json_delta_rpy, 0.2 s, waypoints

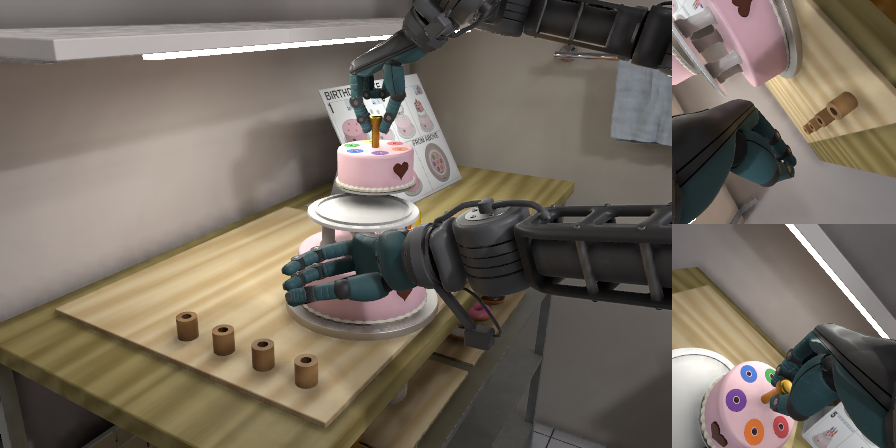R 568 -97 1128, 1 -16 -99, 91 -40 8, 7, tips 16 32 124, 24 55 126, 7 52 126, -10 40 64. L 656 197 993, 96 17 -23, -12 96 25, 0, tips 14 -42 124, 22 -51 126, 4 -51 125, -13 -51 122. Base. Camera 597 780 1288, 3 -94 -34, -100 -3 0

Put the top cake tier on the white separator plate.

{"right": {"position": {"x": 13.6, "y": 56.9, "z": -8.3}, "rotation": {"roll": 0.4, "pitch": -0.2, "yaw": -3.2}, "grip": 0.00, "thumb": {"thumb_x": -0.8, "thumb_y": 2.4, "thumb_z": 0.0}, "index": {"index_x": -0.6, "index_y": -1.4, "index_z": -0.7}, "middle": {"middle_x": -0.3, "middle_y": -1.1, "middle_z": -0.5}, "ring": {"ring_x": -0.1, "ring_y": 1.0, "ring_z": 1.0}}, "left": {"position": {"x": 1.2, "y": -0.6, "z": 0.0}, "rotation": {"roll": -0.1, "pitch": 0.1, "yaw": 0.2}, "thumb": {"thumb_x": 1.2, "thumb_y": -3.9, "thumb_z": -0.8}, "index": {"index_x": -0.7, "index_y": 3.5, "index_z": -1.2}, "middle": {"middle_x": 0.0, "middle_y": 0.4, "middle_z": -0.1}, "ring": {"ring_x": 0.0, "ring_y": 0.1, "ring_z": 0.0}}, "base": {"forward": 0.1, "left": 0.0, "turn_left": 0.0}}
